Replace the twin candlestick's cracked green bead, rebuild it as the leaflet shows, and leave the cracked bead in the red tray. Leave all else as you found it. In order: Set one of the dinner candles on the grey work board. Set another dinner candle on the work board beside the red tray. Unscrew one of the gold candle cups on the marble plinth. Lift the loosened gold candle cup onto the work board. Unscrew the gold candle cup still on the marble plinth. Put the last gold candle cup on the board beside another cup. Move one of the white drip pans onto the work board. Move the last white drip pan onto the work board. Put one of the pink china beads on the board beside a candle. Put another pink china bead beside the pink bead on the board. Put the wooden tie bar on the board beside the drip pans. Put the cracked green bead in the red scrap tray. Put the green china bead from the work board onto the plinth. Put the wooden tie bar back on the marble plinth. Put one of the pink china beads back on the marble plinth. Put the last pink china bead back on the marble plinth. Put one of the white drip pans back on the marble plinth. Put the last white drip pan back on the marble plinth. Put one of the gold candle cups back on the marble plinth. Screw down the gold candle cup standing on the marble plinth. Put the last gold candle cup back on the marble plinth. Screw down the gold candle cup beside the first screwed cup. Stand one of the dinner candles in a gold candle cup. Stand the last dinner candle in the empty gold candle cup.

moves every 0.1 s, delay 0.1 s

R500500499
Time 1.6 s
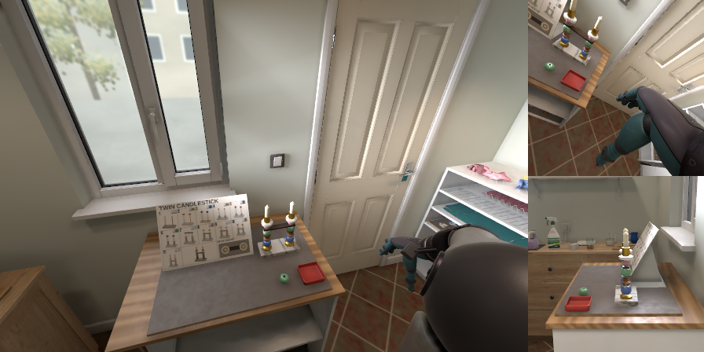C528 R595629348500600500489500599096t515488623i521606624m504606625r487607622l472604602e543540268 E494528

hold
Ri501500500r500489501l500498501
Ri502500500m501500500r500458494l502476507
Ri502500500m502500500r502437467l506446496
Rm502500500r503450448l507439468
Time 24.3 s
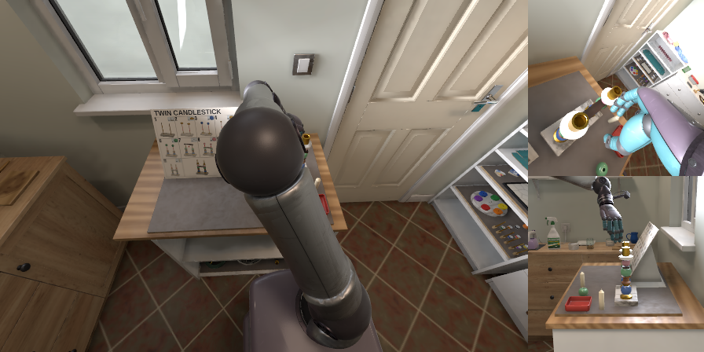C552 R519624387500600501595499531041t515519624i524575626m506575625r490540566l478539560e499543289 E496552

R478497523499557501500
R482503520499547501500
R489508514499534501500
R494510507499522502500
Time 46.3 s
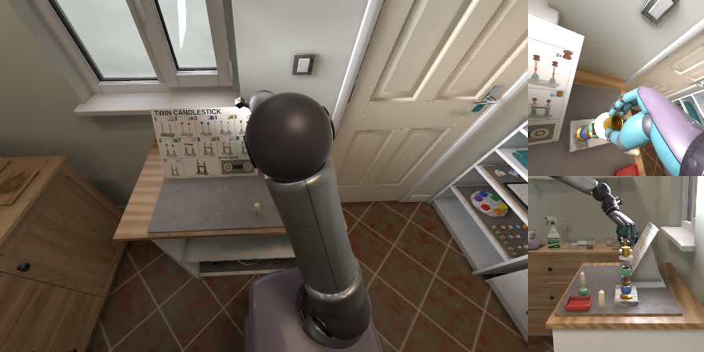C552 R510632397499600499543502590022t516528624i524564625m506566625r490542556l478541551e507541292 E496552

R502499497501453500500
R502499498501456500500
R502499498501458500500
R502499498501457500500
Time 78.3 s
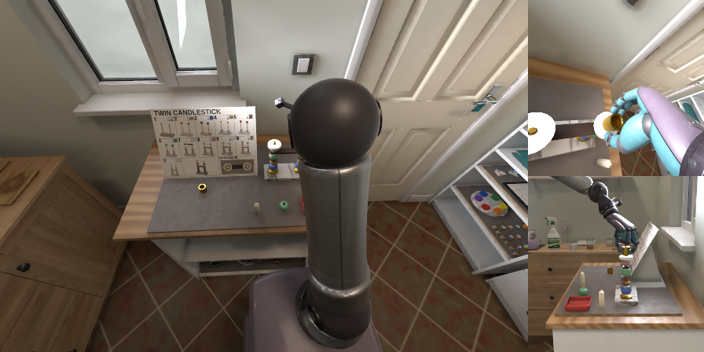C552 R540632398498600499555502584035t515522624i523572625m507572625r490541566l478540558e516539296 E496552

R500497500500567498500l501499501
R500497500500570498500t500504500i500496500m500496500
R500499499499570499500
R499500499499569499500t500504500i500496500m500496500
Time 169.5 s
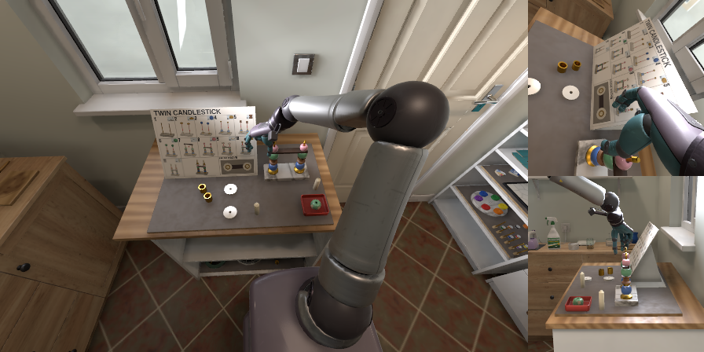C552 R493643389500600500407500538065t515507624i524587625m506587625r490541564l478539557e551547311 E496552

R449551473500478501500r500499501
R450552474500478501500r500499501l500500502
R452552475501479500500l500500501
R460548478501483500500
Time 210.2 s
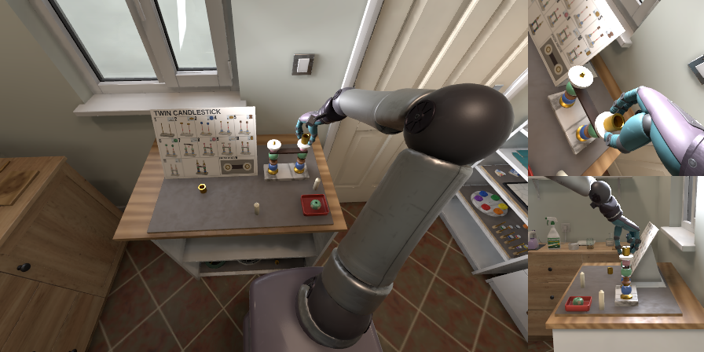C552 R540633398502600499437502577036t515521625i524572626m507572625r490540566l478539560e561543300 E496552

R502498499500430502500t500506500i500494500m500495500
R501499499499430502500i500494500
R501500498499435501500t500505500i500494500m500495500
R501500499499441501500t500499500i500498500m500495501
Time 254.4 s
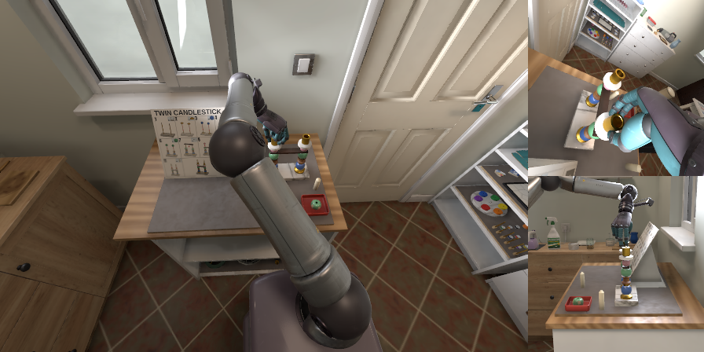C552 R510633397500600501595500470022t511527624i524564625m505565625r490543556l478542551e488565313 E496552

Rt511518495
hold
hold
hold
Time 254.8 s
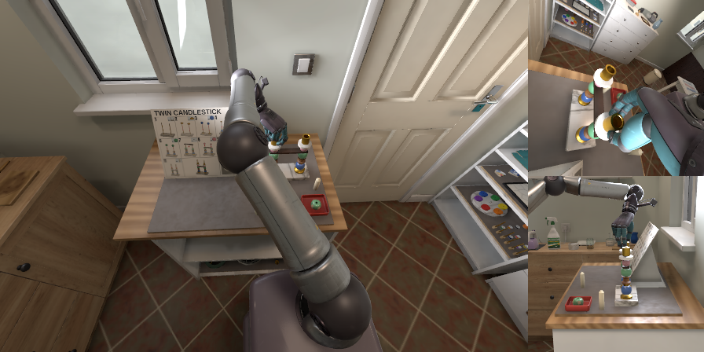C552 R510633397500600500590500455022t511528624i524564625m505565625r490543556l478542551e490570319 E496552

R501498499t506509498i499496499m500497499
R501494499t499500500i500499500m500499500
R501484499500501500500t500498500i500502500m500502500
R501475498500500500500t500496500i500504500m500504500
R503472495500496500500t501493500i500510500m500509500r500499502l500499501
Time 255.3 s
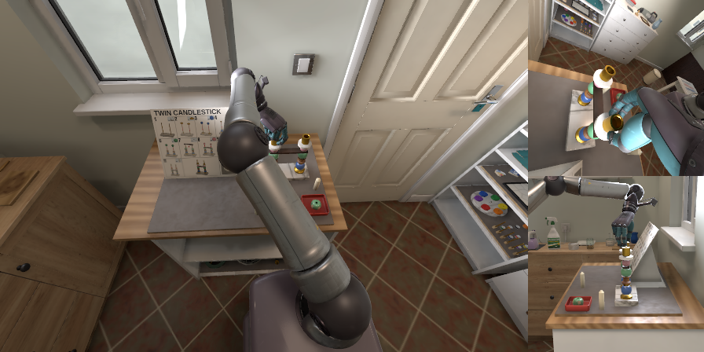C552 R510631396500600500589500455025t511525624i524565625m505566625r490543556l478542551e490570318 E496552

R506476492500489500500t503493500r500500504l500499504
R512484484500476500500t503496500i499505500m501505500r500499504l500499503
R518491478500464500500r500497504l501499505
R523500473500451500500t501500500r500497504
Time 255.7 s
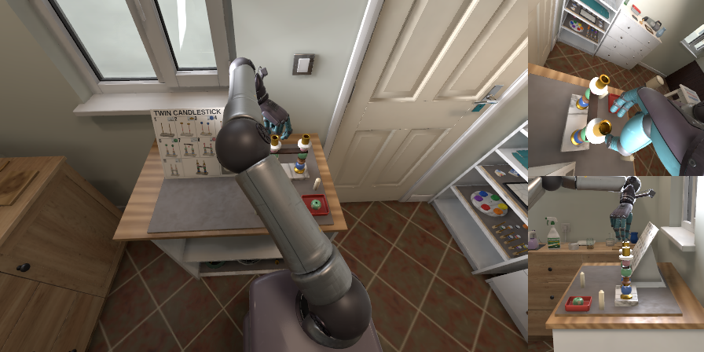C552 R512623394500600500594500466041t513519624i524575626m506574625r490543560l478540554e490563313 E496552

R526506472500442500500t501504501i500496500m500496500r500499505l501499504
R527512473500437500500t501506500i500497500m500498500
R527516474500435500500t501504500i500497500m500497500
R527519476500434500500t501506499i500496499m500497499
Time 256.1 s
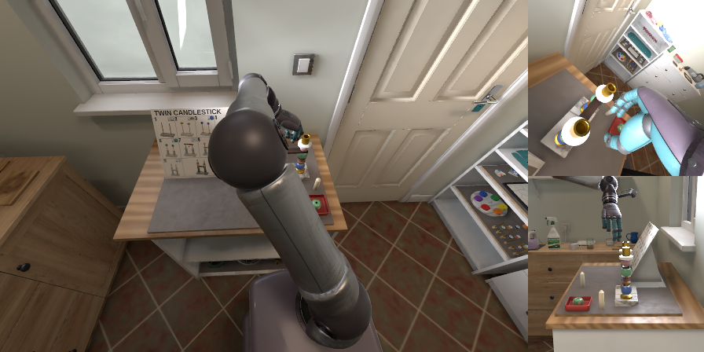C552 R520624386499600500596501528036t515522624i524572625m506572625r490540565l479539559e497545291 E496552

R526520478501436500500t500499500i500499500m500500501
R521517483501447500500t500499500m500500501
R516512488502459500500
R513509492501468500500
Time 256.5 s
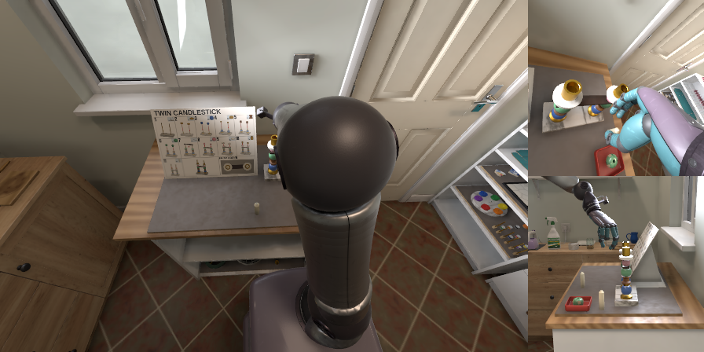C552 R528631379499600499552501585032t515524624i524570625m506571626r490540565l479539559e517533279 E496552

R512508493501472500500m500500499
R513508493501474500500
R513508493501475500500
R512508495501475500500e525500504
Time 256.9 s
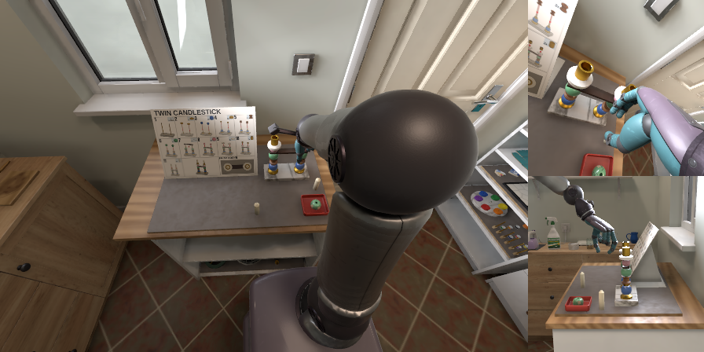C552 R532635376500600499518501598033t515523624i524571625m506571625r490540565l479539559e528531277 E496552

R512508495500475500500e525501506
R512508496500476500500
R512508496500476500500
R514510496501471500500
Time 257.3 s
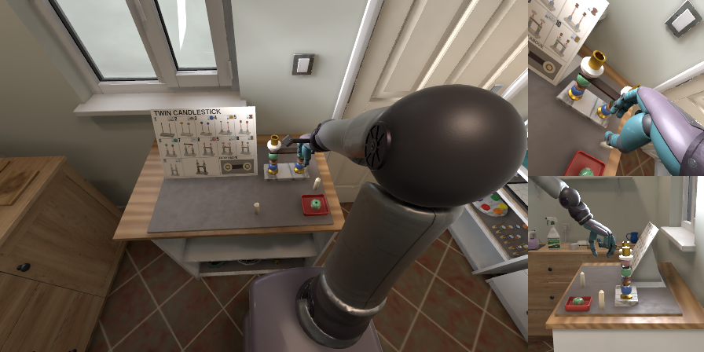C552 R536638375500600499489501599033t515523624i524571625m506571625r490540565l479539559e536531279 E496552

R516513496501464500500
R519516496501459501500
R523520497501460501500
R526523497501463501500
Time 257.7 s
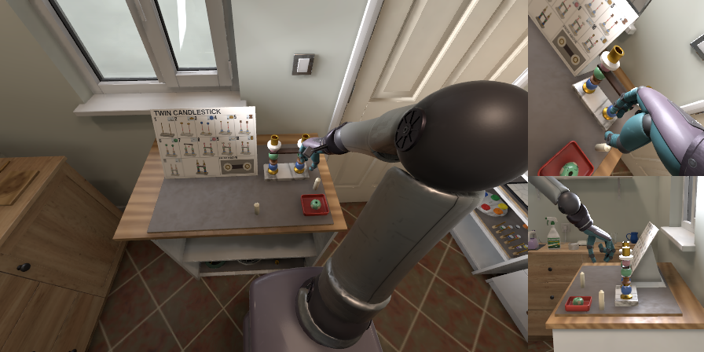C552 R541642374501600499452501588033t515523624i524571625m506571625r490540565l479539559e547533285 E496552

R527526499501473500500
R527527501500483500500e533519524
R524527504
R520525505
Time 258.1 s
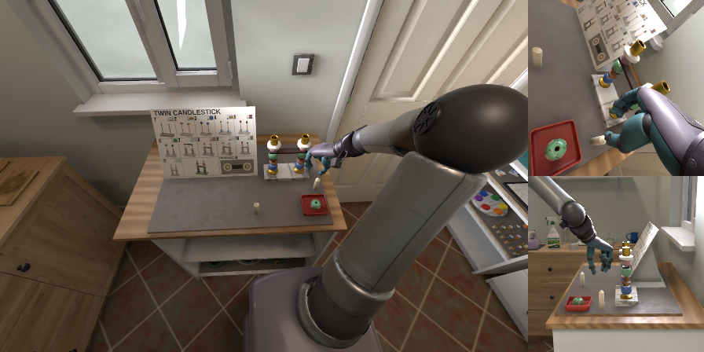C552 R550651374500600500425500566033t515523624i524571625m506571625r490540565l479539559e559540294 E496552

R515521505
R510516504
R505510501
R502504500
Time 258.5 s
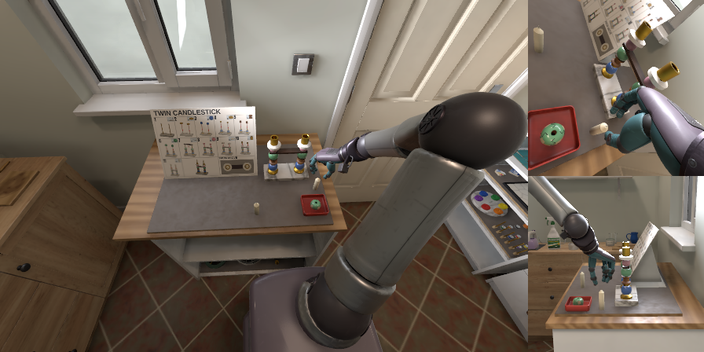C552 R556659375500600500423500564033t515523624i524571625m506571625r490540566l479539559e566545300 E496552

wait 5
R499500499
hold
hold
R499509499
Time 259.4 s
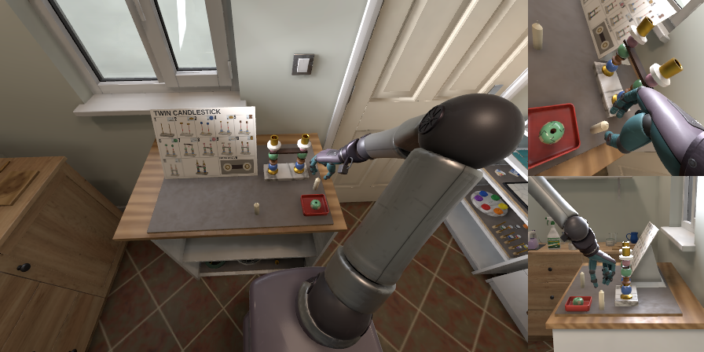C552 R556660376500600500423500564033t515523624i524571625m506571625r490540565l479539559e567545300 E496552

R499518499
R499529499
R499532499
R500527499
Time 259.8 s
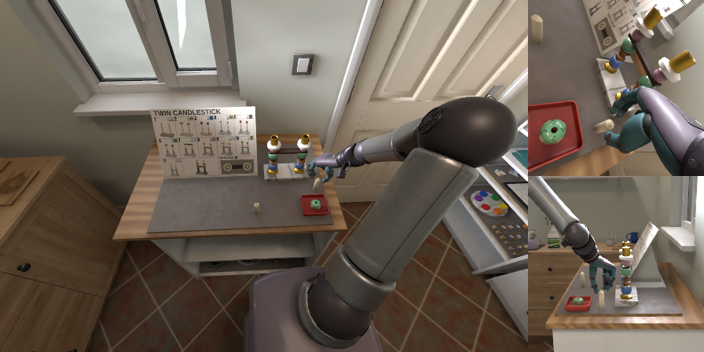C552 R556667376500600500423500564033t515523624i524571625m506571625r490540566l479539559e569548303 E496552

R500518499t500505500i500494500m500495500
R500509499t500511500i500488500m500489500
Rm500489501
R500501499t500503499i500498499m500499499
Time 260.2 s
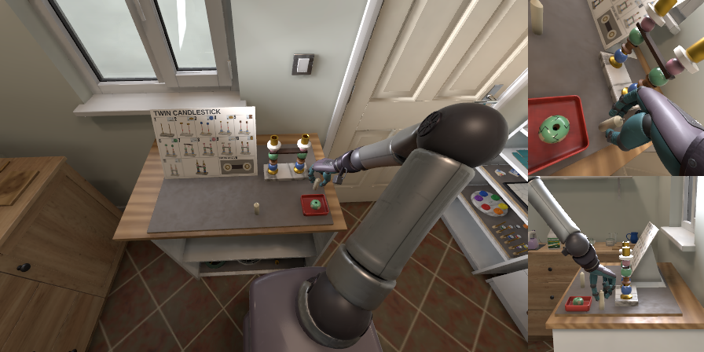C552 R556673376500600500423500564018t515530624i524562626m506564625r490540566l479539559e573552306 E496552

Rt501506498i499497498m500498498r500500498l500500498
Rt501509497i499496498m500498498r500500497
Rt501508498l501500497
Rr500500497
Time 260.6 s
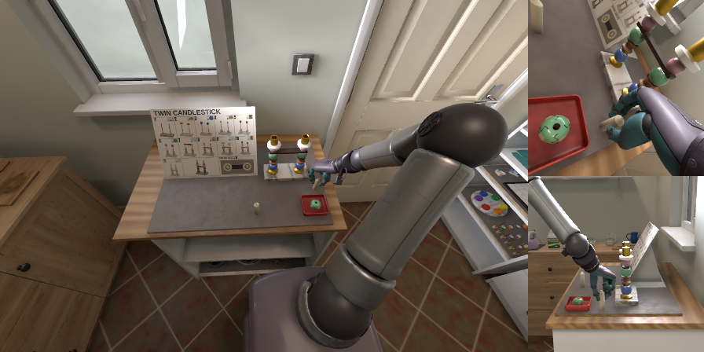C552 R556673376500600500423500564014t515533623i523561625m506562624r490540563l479539557e573553306 E496552

Rm500497499r500500497l501501498
R499498499l500500498
R499495499i499495499r500500497l500500498
R499489499m500496499l500500498
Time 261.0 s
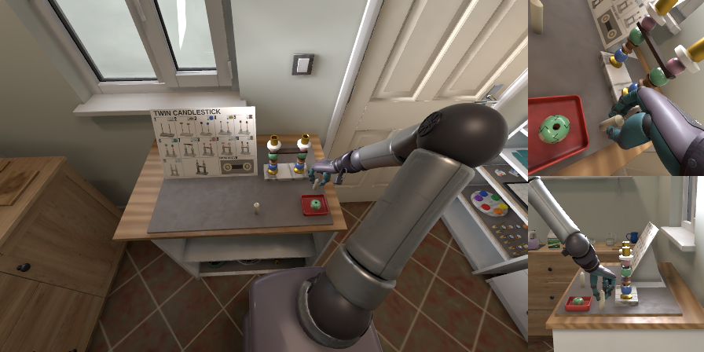C552 R556673376500600500423500564014t515533623i523561625m506562624r490540560l479539555e573553306 E496552

R500481499t501508498r500501497l500501498
R500470499l500501498
R500457500500499500500
R498445501500498500500i500495499r499501499l500501499
